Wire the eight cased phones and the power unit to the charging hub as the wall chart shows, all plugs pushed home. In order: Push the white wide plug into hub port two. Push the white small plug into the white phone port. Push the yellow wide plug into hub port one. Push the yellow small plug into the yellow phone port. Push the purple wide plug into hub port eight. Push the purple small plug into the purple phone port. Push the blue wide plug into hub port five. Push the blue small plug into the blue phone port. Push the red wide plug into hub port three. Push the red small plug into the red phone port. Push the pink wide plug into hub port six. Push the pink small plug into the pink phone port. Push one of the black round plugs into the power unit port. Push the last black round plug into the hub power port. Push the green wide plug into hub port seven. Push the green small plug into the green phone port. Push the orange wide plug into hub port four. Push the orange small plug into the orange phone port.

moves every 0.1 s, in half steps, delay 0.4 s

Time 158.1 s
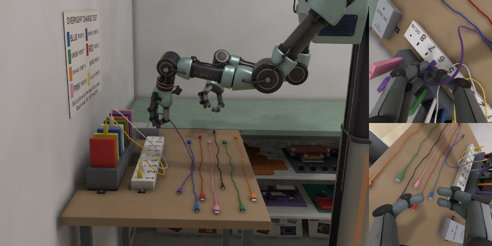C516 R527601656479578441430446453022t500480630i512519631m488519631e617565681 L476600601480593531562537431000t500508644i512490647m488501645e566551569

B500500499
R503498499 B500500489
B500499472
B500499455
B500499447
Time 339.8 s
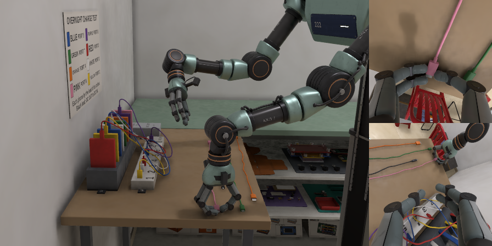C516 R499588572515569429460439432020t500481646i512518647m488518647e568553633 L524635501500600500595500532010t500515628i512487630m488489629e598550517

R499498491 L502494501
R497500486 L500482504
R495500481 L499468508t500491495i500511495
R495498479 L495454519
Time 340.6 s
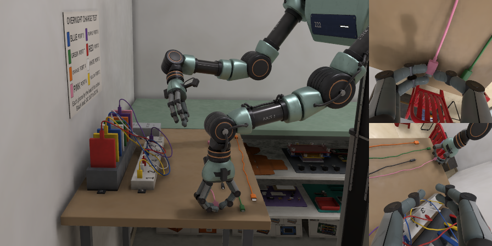C516 R498589569516569429460439432020t500481646i512518647m488518647e566552631 L524632502500600500595500532008t500513629i512486631m488490630e599551519

R492500476 L477462549530486501500
R494500476 L478466551533486502500
R496500477 L480468550533484502500
R494500476 L480468552536484501500
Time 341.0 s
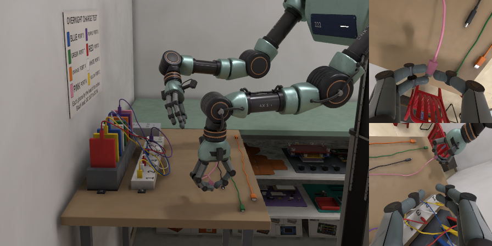C516 R496589564516569429460439432020t500481646i512518647m488518647e564550627 L520620510500600506594498535008t500513629i512486631m488490630e598551523

R494500476 L478468551536484501500
R493500478 L478468551533484502500
R494500476 L478468551533484502500
R494500476 L479468554535484503500
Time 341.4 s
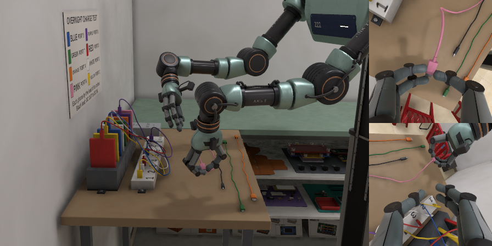C516 R494590559516569429460439432020t500481646i512518647m488518647e562547623 L515612522497596529589490544008t500513629i512486631m488490630e595548521

R493500478 L480468552535484503500i500512493m500503499
R495500481 L481470548532486502500
R498500484 L486478535523488502500
R499498491 L493486523514492501500
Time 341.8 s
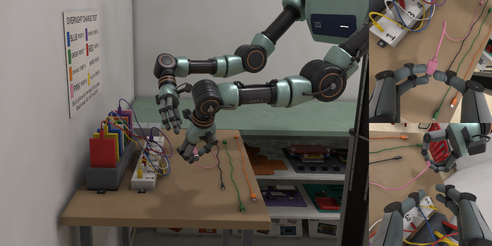C516 R492590554516569429460439432020t500481646i512518647m488518647e559544620 L509606534491585552584478550008t500513629i512486631m488490630e593546520

R503496497
L501496503502500501500
hold
hold
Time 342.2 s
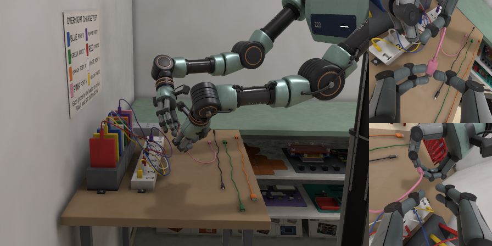C516 R490591549516569429460439432020t500481646i512518647m488518647e557540617 L505600544484572568579468553008t500513629i512486631m488491630e592546520

L504498500
hold
hold
hold
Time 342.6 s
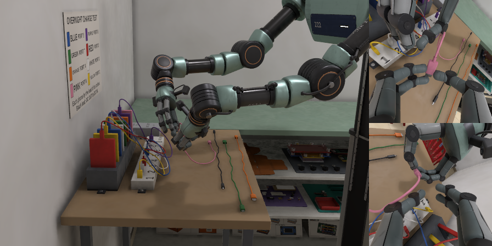C516 R490591549515569429460439432020t500481646i512518647m488518647e556540617 L504599546483570570578466553008t500513629i512486631m488491630e592545520

R510498502502500501500
R518498503
R528498505
R532498506502502501500
R535500505 Lm500502499
R531500503502502501500
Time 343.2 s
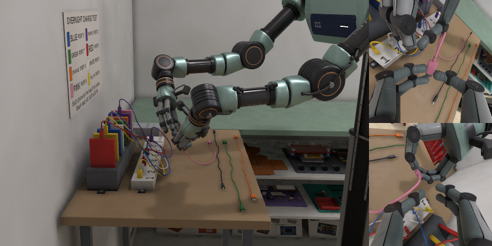C516 R491591549515570430460440431020t500481646i512518647m488518647e557541617 L504599545483570570578466553008t500513629i512486631m488491630e592546520

R522502500
R513502499t500505500i500495500m500495500
R508504497t500506500
R506504496t500506500i500495500m500495500
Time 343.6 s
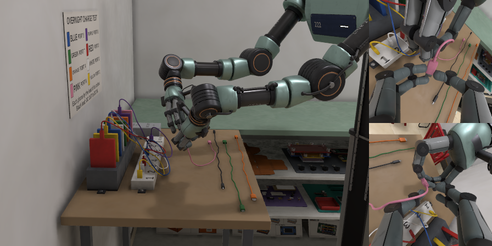C516 R498591550514570431459440431020t500481646i512518647m488518647e564547617 L504599545483570570578466553008t500513629i512486631m488491630e592546520

R505502498t500506500i500494500m500494500 Li500513492m500502500
R504502500t500504500i500495500m500494500
R504500500t500500499i500494500m500494500
Ri500499500m500494500
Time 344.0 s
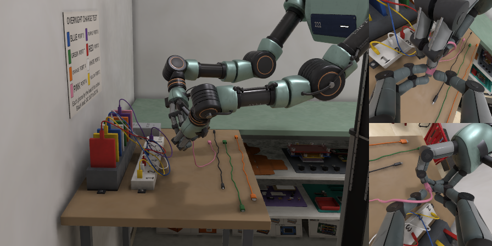C516 R500592549514571431459441431012t500486646i512514647m488514647e567549617 L504599545483570570578466553008t500513629i512486631m488491630e592546520

R503500499m500494499
Rm500494499
Rt500505498i500494498m500496498
R504498500t500516492i500485493m500489494
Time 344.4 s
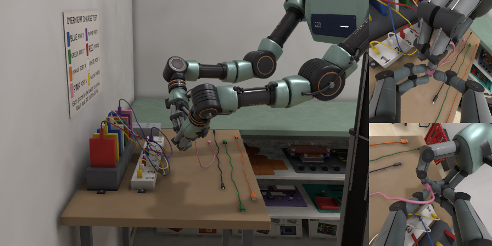C516 R500593549514571431459440431003t500488646i512510647m488508647e567549617 L504599545483570570578466553008t500513629i512486631m488491631e592546520

Rt500526485i500477488m500482489
Rt500528482i500475486m500481488
R503500499t500526484m500484490
hold
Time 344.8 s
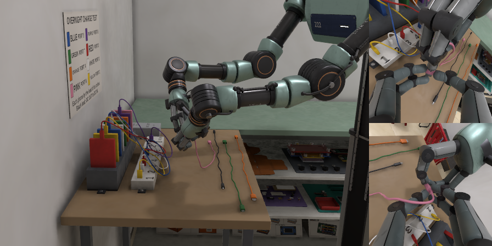C516 R500593549514571431459441431000t500489645i512509647m488502645e567549616 L504599545483570570578466553008t500513629i512486631m488491631e592546520

hold
R503498499
hold
R504500500
